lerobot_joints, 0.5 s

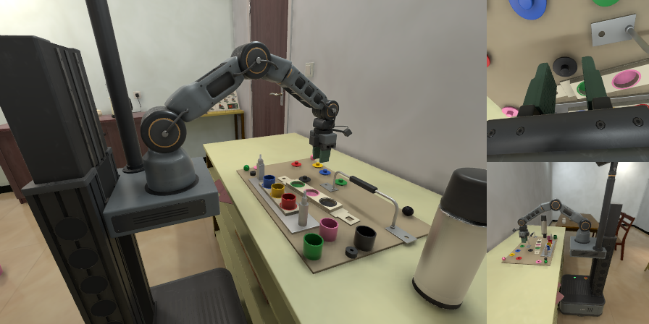R joints -5 52 73 0 55 5, 625 45 865, 1 0 -100, 0 -100 0, 33. Torso joints 486. Base. Camera 90 -632 1181, 28 89 -37, 95 -31 -4
{"j1.pos": -4.6, "j2.pos": 51.9, "j3.pos": 73.0, "j4.pos": -0.3, "j5.pos": 54.8, "j6.pos": 5.0, "grip.pos": 35, "t1.pos": 486.0, "forward.pos": 0.0, "left.pos": 0.0, "turn_left.pos": 0.0}

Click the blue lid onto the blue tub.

{"j1.pos": -7.8, "j2.pos": 71.8, "j3.pos": 42.2, "j4.pos": -0.1, "j5.pos": 66.2, "j6.pos": 7.8, "grip.pos": 35, "t1.pos": 486.1, "forward.pos": 0.0, "left.pos": 0.0, "turn_left.pos": 0.0}
